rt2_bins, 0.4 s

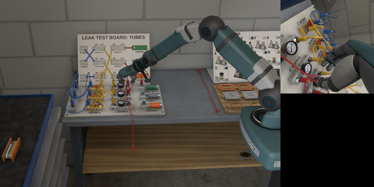R 587 -493 947, -5 -53 -85, 99 -13 2, 26, tips 15 26 125, 24 68 126, 6 67 125. Base. Camera 627 1034 1797, -6 -85 -52, -100 7 0

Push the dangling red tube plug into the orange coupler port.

0 117 196 132 128 129 144 184 128 128 128 128 128 128 128 128 128 128 128 128
